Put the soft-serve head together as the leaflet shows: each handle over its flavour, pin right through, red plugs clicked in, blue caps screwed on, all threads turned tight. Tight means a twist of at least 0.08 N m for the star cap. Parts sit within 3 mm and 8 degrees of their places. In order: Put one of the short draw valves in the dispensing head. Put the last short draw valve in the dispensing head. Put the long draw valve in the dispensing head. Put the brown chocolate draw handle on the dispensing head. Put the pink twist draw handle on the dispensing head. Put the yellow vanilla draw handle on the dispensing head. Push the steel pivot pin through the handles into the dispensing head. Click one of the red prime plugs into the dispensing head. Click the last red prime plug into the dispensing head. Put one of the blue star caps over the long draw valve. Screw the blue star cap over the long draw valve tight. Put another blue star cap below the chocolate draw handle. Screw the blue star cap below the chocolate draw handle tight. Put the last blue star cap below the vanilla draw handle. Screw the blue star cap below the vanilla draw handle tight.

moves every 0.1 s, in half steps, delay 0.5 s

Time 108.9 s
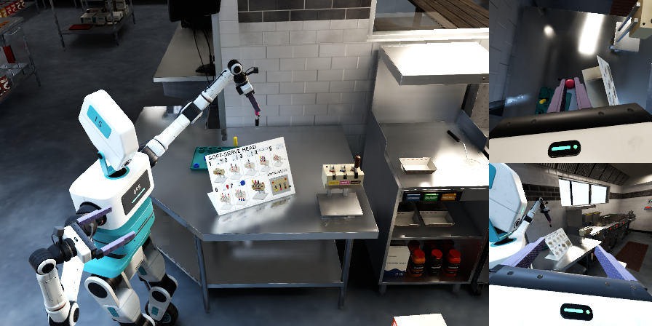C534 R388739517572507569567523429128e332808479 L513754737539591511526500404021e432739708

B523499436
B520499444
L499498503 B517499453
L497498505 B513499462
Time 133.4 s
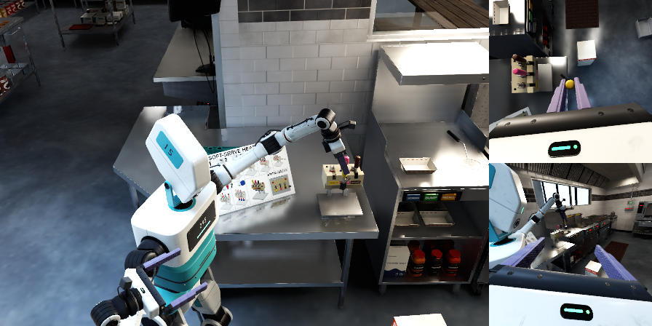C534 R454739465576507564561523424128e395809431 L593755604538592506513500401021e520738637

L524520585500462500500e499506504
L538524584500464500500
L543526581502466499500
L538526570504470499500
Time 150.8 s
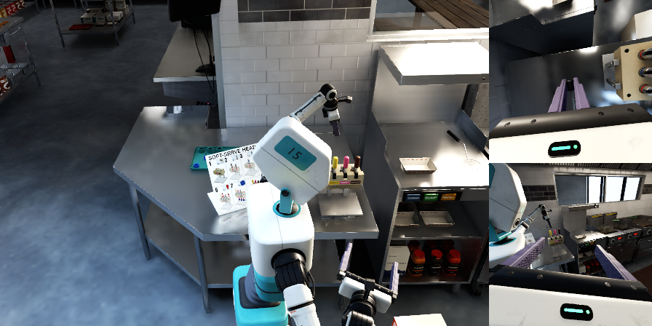C534 R590739475534507594591523465128e555809416 L606775713525594521503521402017e531753673

L497498499
hold
hold
hold
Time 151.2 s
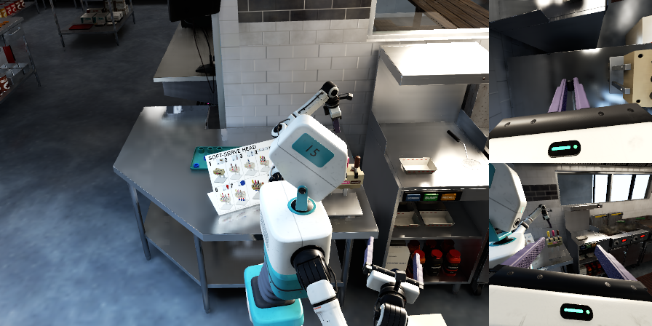C534 R605739480529507595593523470128e573809420 L608776720524594523509521403017e535752675

L508496485
L516490465500502500500
L527484443
L535482427500504500500
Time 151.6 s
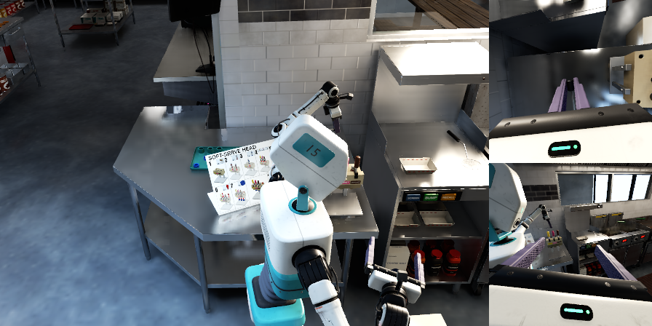C534 R605739480529507595593523470128e574809420 L608775720524594523509521403017e536753675

L538480418
L541478413498504501500
L541478413498504501500e530472488
L542478415498504501500e531470486
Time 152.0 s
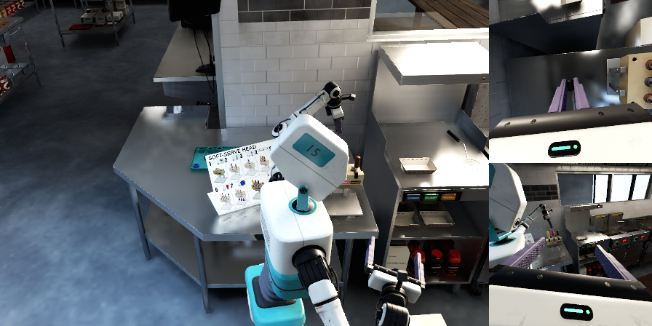C534 R605739480529507595593523470128e574809420 L610774714524594523509521403017e536752675

L541478413498504501500e534472482
L543480412498504501500e536472480
L543478412500504500500
L542478415500504500500
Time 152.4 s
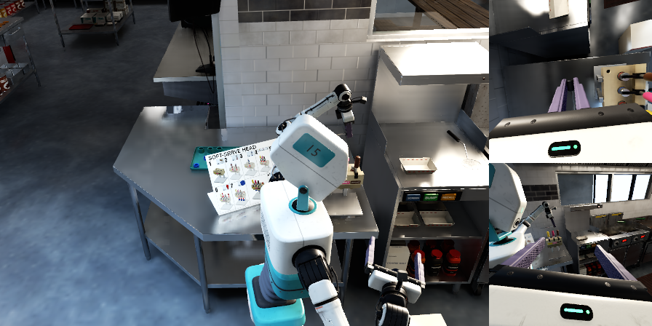C534 R605739480529507595593523470128e574809420 L618770699525594523507522403017e541749674

L538480418500504500500
L536482425498504501500
L527486443497504499500
L519490462
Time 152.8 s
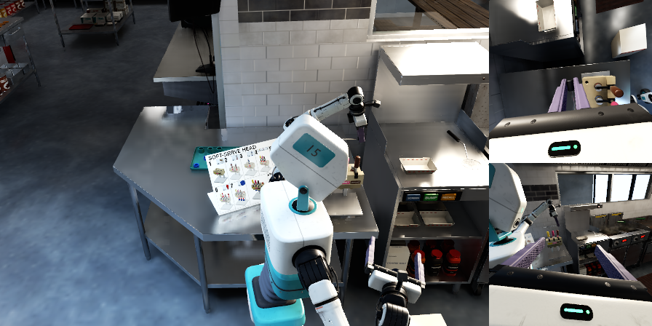C534 R605739480529507595593523470128e574809420 L629765677525594521504521402017e549743670

L509494482
hold
hold
hold
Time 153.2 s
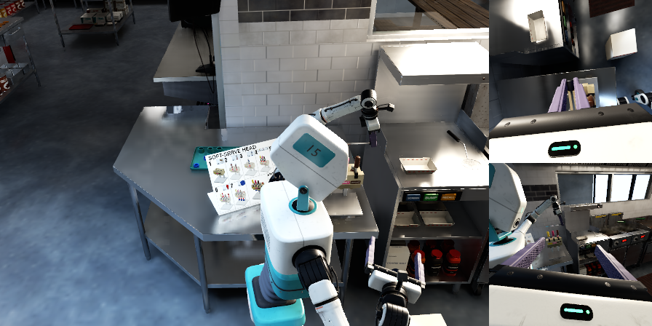C534 R605739480529507595593523470128e574809420 L638761660525595521501521402017e559737664

hold
L518500496
L538500494e525488479
L562500490503500501500e542478461
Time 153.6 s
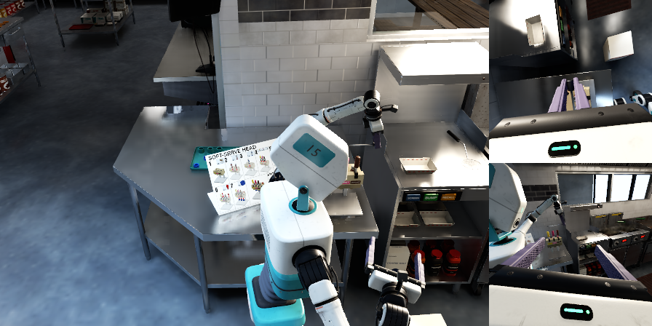C534 R605739480529507595593523470128e574809420 L640760656526595520501520402017e561735662

L580498488
L592502487
L597510487
L587530488
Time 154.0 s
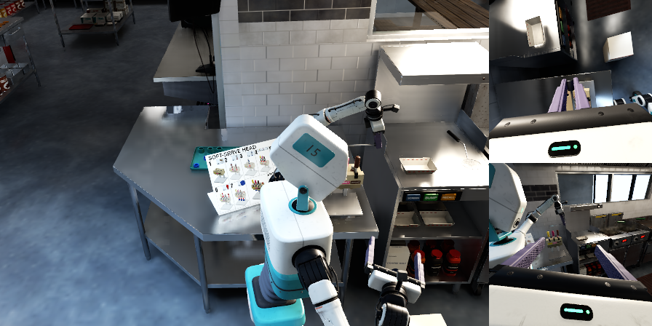C534 R605739480529507595593522470128e574809420 L641760656526595520501520402017e562735662

L575552490
L559574493
L543588496
L528594497e506538519
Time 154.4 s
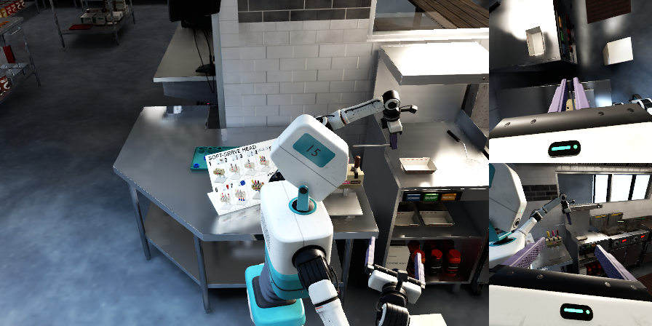C534 R605739480529507595593523470128e574809420 L660760654525595520500520402017e576731650

L520592498499502498500
L514584498
L508572498
L489544497
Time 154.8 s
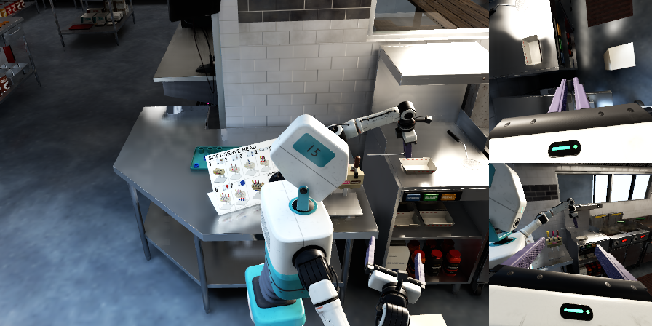C534 R605739480529507595593523470128e574809420 L674771652525595521500521402017e588736639

L474516498
L479502501
L492500501
hold
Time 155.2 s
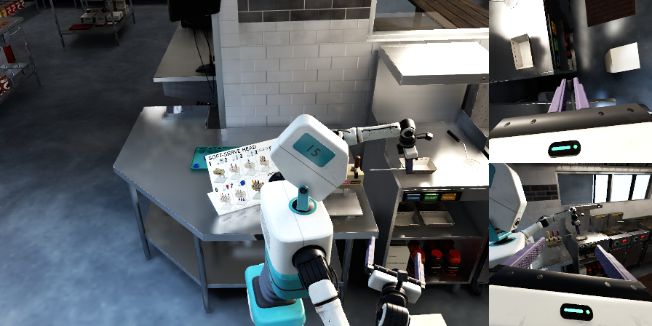C534 R605739480529507595593523470128e574809420 L680793651526594521500521402017e589745644

hold
L494498500
L490498501
L490498501
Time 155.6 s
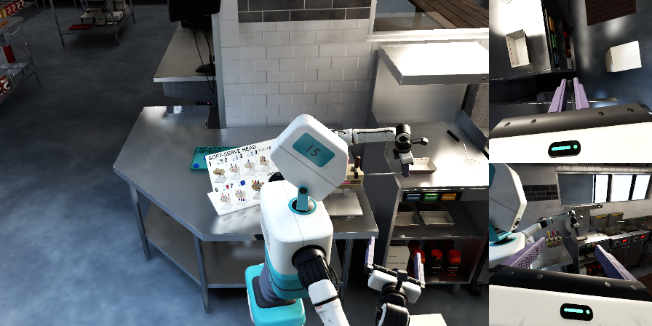C534 R605739481529507595593522470128e574809420 L676797651527594520500521402017e586748649

L489498499
L489498499
L489500499
L489500499
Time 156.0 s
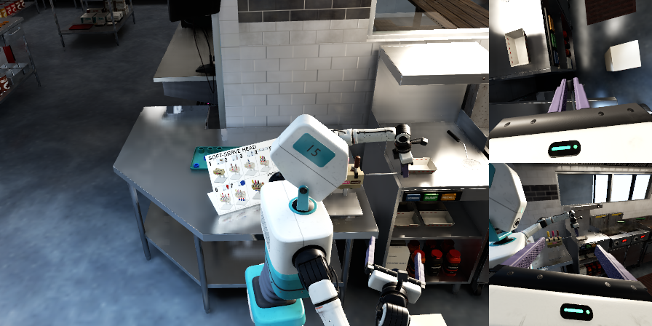C534 R605739480529507595593523470128e574809420 L676797651526594520500521402017e585748650

L489498499
L490498501
L490500501
L494500500e494492502
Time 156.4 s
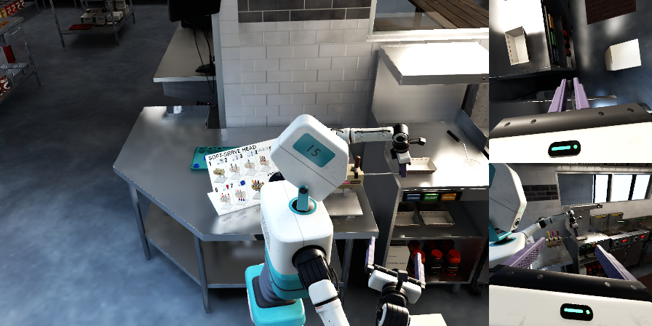C534 R605739480529507595593523470128e574809420 L673797651526594520500521402017e583748652

hold
hold
hold
L485500501
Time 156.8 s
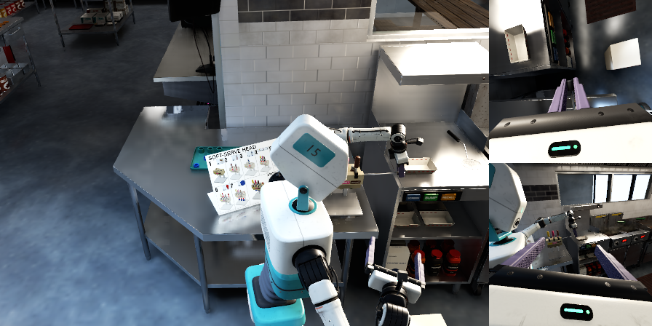C534 R605739480529507595593523470128e574809420 L671797651526594520500521402017e581748654

L471500501
L465498501
L463500502
L462500500
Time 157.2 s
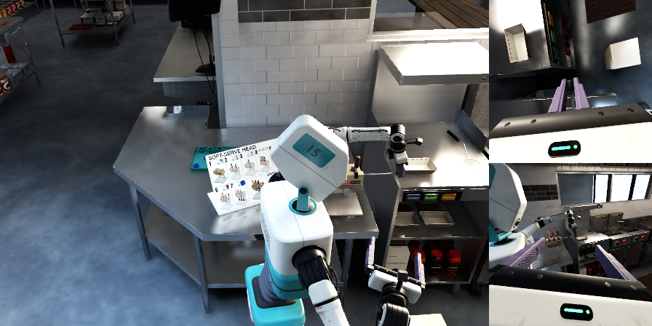C534 R605739480529507595593523470128e574809420 L670797651526594520500521402017e580747654

L460500500
L460500500
L463500502
L463500502
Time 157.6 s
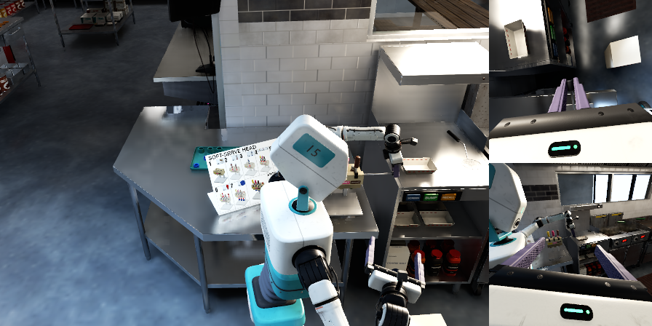C534 R605739480529507595593522470128e574809420 L664797651527594521500521402017e576747658

L460500500
L460500500
L462500500e470500516
L463500502e471498514
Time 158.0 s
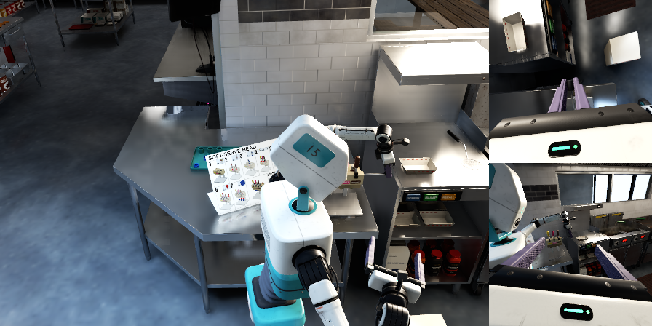C534 R605739480529507595593523470128e574809420 L656797651527594521500521402017e569748663

L461500502
L460500500
L462500500
L466500500
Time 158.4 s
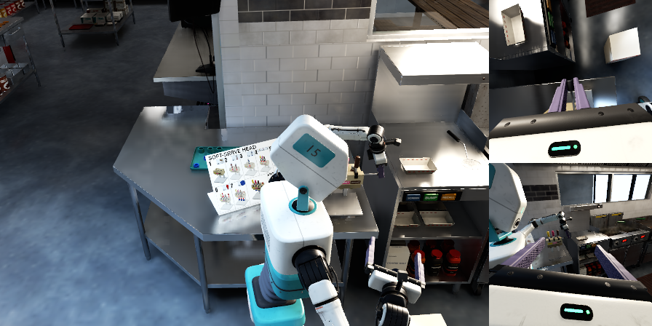C534 R605739480529507595593523470128e574809420 L647797651527594521500521402017e563749667

L471500501
L477500501
L484500501
L492500501
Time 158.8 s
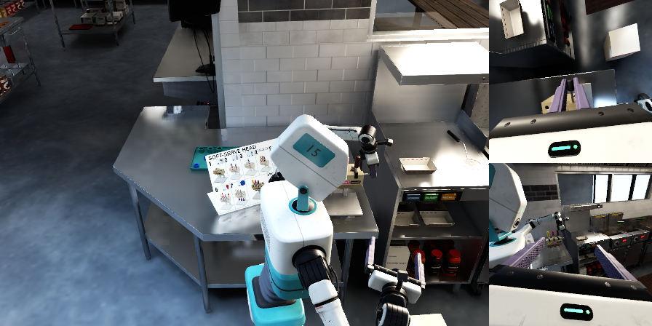C534 R605739480529507595593523470128e574809420 L638797651527594521500521402017e556750670

hold
hold
L498500501501500502510
hold
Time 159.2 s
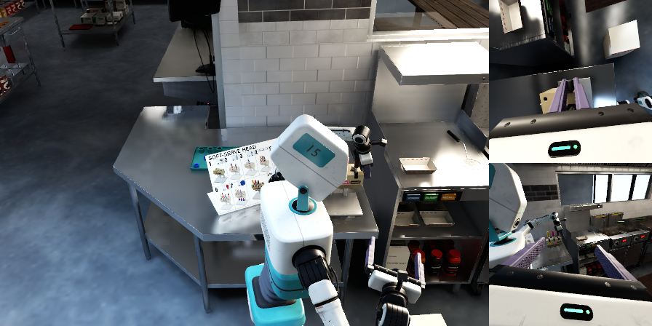C534 R605739480529507595593523470128e574809420 L633797651526594520500521402017e551752672

hold
hold
L498500501500500500500
hold
L499496498
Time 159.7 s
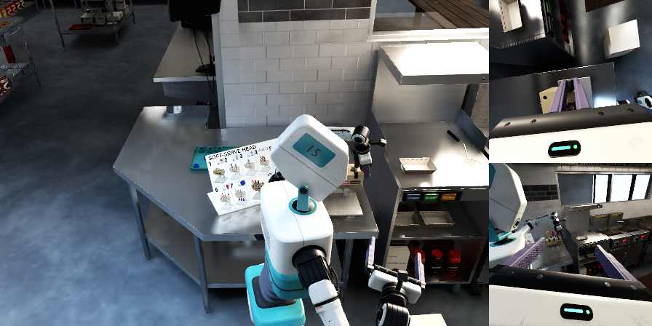C534 R605739480529507595593523470128e574809420 L632797651526594520500521402017e551752672

L496482495
L495464491
L494448489
L495440491
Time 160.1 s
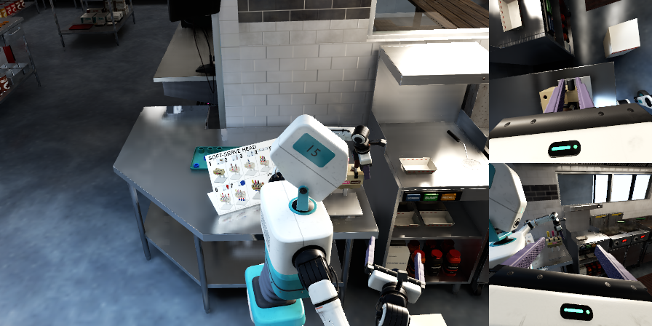C534 R605739480529507595593523470128e574809420 L632797651526594521500521402027e550752673

L518440503e518470486
L544450519e531468479
L564462529e540472474
L571470536
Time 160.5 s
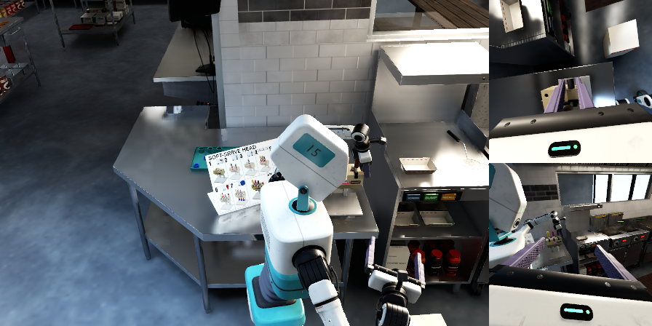C534 R605739480529507595593523470128e574809420 L631793650526594521500521402027e551751672

L559478531
L538486521
L520494510
hold
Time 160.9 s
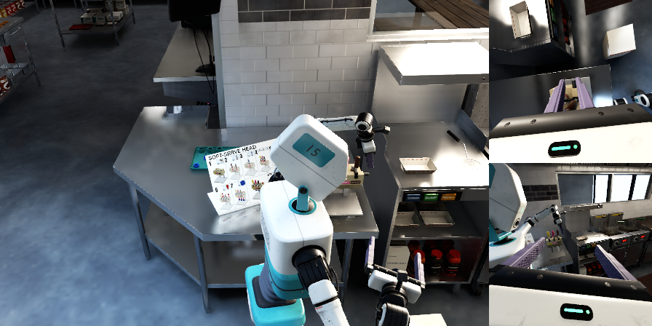C534 R605739480529507595593522470128e574809420 L635780651526594520500521402027e555745669

hold
hold
B499500500
B496500497
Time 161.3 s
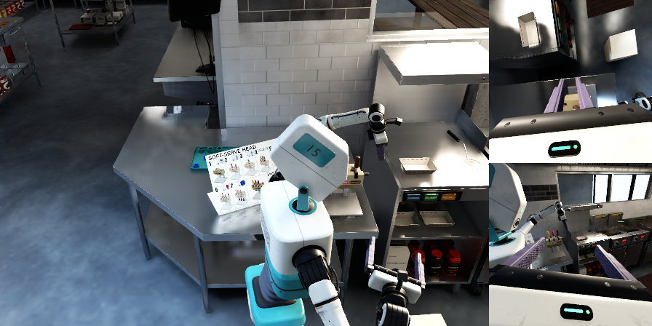C534 R605739480529507595593523470128e574809420 L647775658525595520500521402027e564741664

B490500493
B482500488
B475500483
B468501478
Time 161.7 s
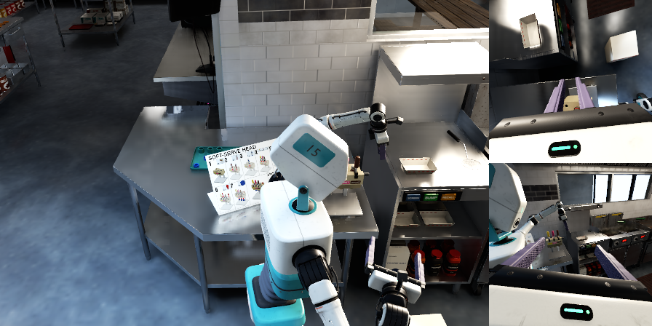C534 R605739480529507595593523470128e574809420 L648775658526594520500521402027e564741663

R497500499 L499498498 B462501473
B456501469
B451502466
B446502463
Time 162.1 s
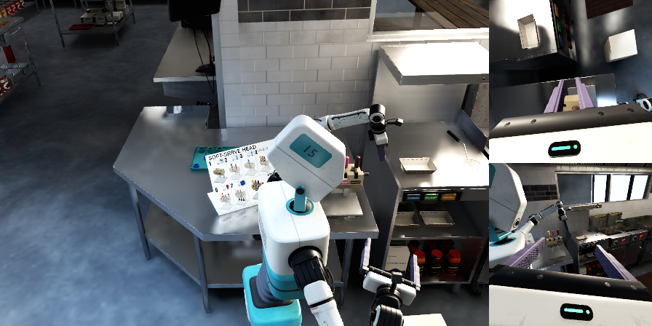C534 R600739478531507595592523468128e568809418 L647775655526594520498521402027e563741662

B441502459
L500500500 B438502456
B435503455
L500500500 B433503453
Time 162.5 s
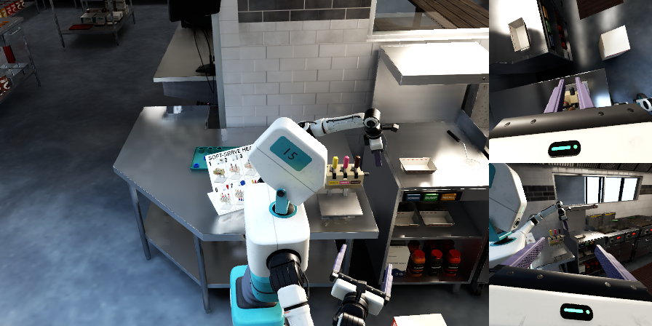C534 R582739472537507593590523462128e541809413 L640775645527594518491521403027e556741657

B431503452
B430503451
B430503451
B430503452
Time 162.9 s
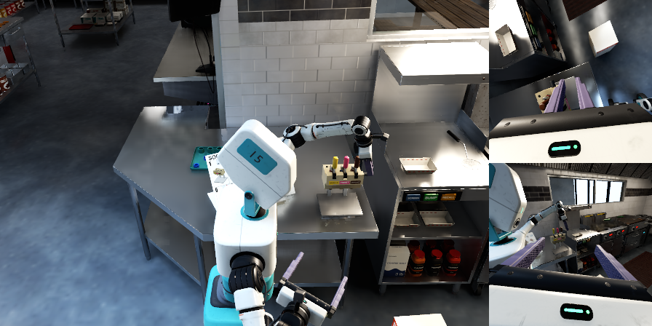C534 R544739462550507586584523450128e500809410 L626775625530594514478521405027e545741649

B432503453
B434503454
R500500500 B437503456
B441503458
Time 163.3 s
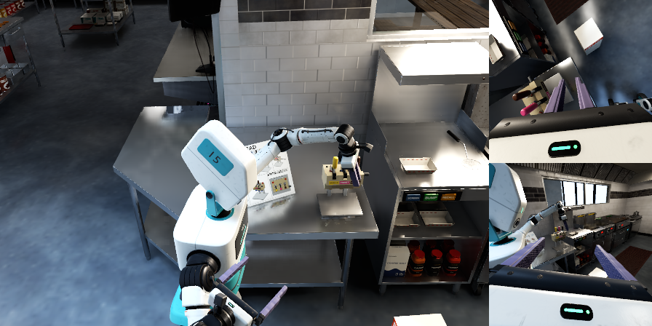C534 R501739458562507578575523438128e451809413 L607775607531594510464521409027e531741643

B445502461
B450501465
B455501469
R504500499 B461501473
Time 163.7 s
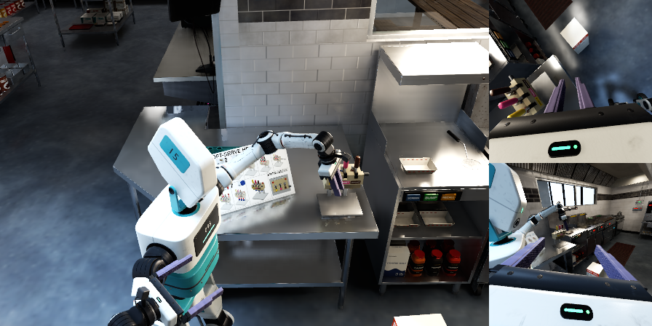C534 R459739460573507568565523428128e402809423 L585775592533594505451521415027e516741639

R504500501 L503502501 B467501477
B474501482
L501502502 B481500487
B488500491
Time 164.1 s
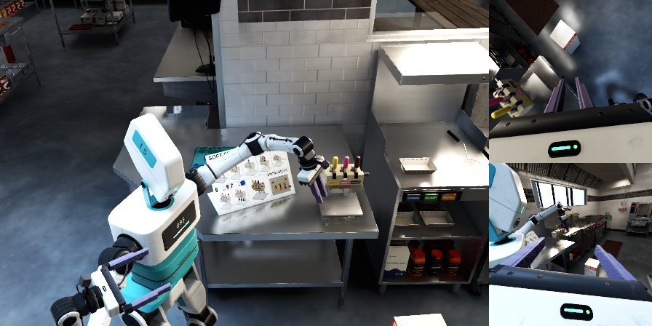C534 R425739467581507559556522420128e365809437 L567775582533594501441521422027e503741637

L502500499 B494500497
B493500507
B484499522
R499498503 B471499538
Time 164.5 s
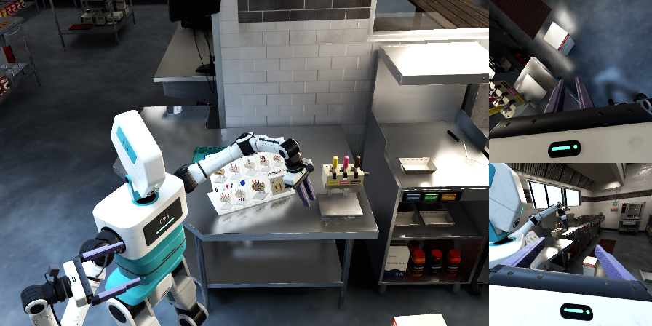C534 R405739473585507553550522416128e343809448 L555775578533594499436521427027e496741637

R496498506 L494496508 B459498552
R497498505 B452498561
B449497565
R500500500 L500500500 B449497565
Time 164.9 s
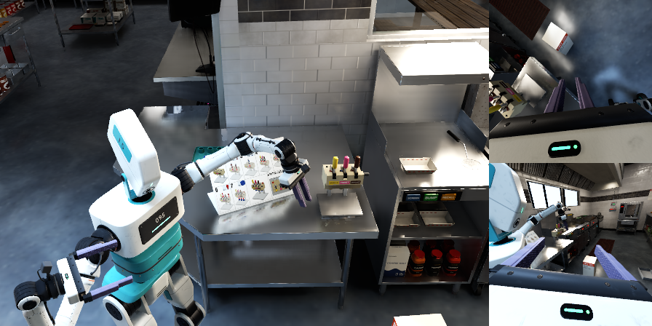C534 R401739474585507552549523416128e338809450 L552775578533594498435521427027e493741639

B453497560
B460498551
B470499539
L504502494 B483499524
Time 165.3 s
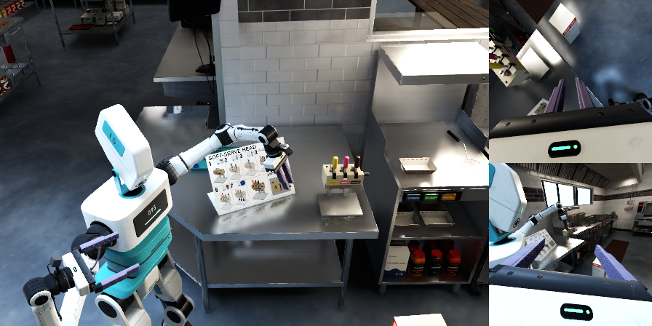C534 R402739487576507564562523425128e342809453 L534775613533594503447521418027e467741663

R503502497
R503502495 L506502494
hold
hold
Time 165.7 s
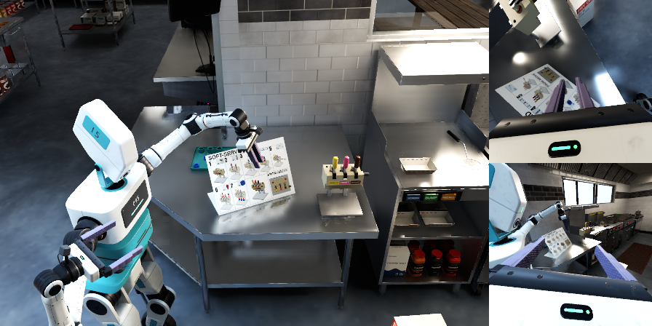C534 R397739502563507577574522437128e346808458 L504775651532594509463521410027e429741687

hold
hold
L500500500
hold
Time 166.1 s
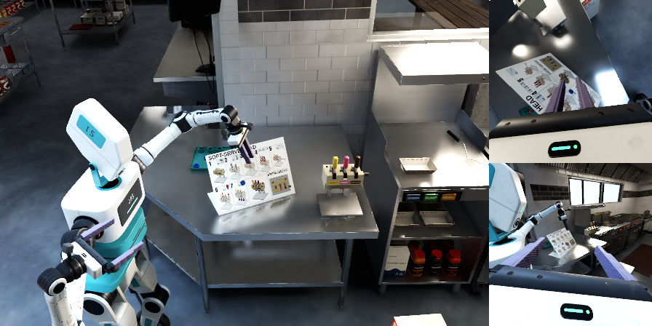C534 R397739505560507580577522440128e347809458 L498775658532594510467521408027e421741691

R500500500
hold
R500500500 L499498504500498500500
L495494523499494498500
L489488544497490499503
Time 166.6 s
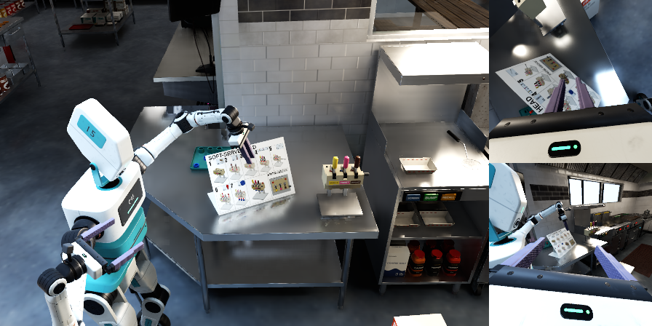C534 R397739505560507580577523440128e347809458 L498775657531594510466521408027e421741691

L484480568497484499500
L482474588497478497504
L479476597494474496500
L477482602494472496500
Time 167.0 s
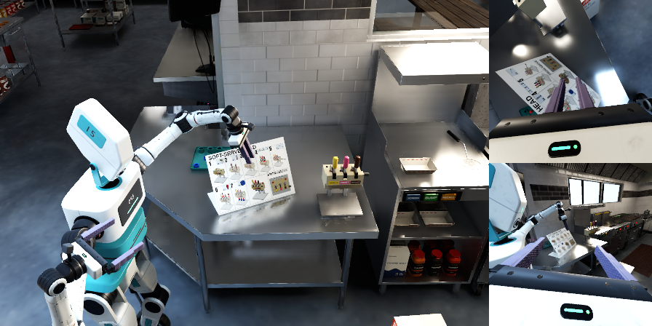C534 R397739505560507580577523440128e347809458 L498775657531594511467521408027e421741691

L477490602497472497500e464510533
L479500602497472497503e464512531
L479512602497470497500
L478524600496470495500
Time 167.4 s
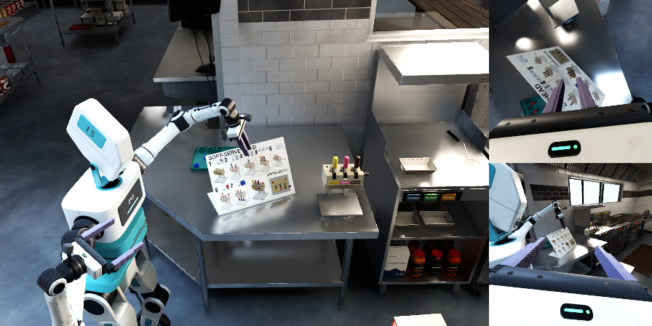C534 R397739505560507580577523440128e347809458 L495771672532594512479520404031e416742697

L479536595496470495500
L479548591497470497500
L481560584497470497500
L483568577496472495500
